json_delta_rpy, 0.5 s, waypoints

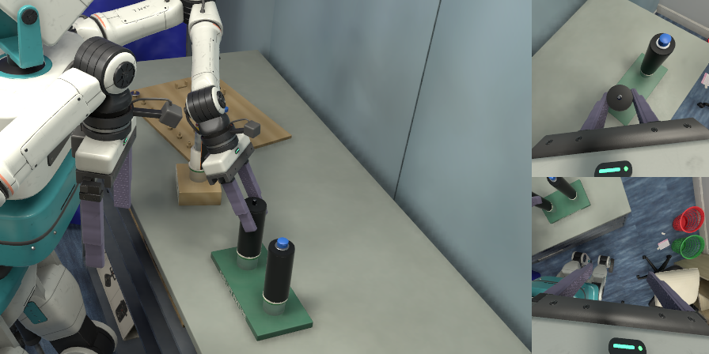R 298 -280 1152, 0 0 -100, 0 -100 0, 128. L 481 121 902, 46 -12 -88, -25 -97 0, 50. Base. Camera 557 -1138 1864, -4 83 -56, 99 12 10

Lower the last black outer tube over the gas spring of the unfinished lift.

{"right": {"position": {"x": 1.7, "y": 0.5, "z": -0.4}, "rotation": {"roll": 0.0, "pitch": 0.1, "yaw": 0.0}}, "left": {"position": {"x": -2.5, "y": 2.8, "z": -16.9}, "rotation": {"roll": 0.4, "pitch": 1.4, "yaw": 0.2}, "grip": 0.32}}
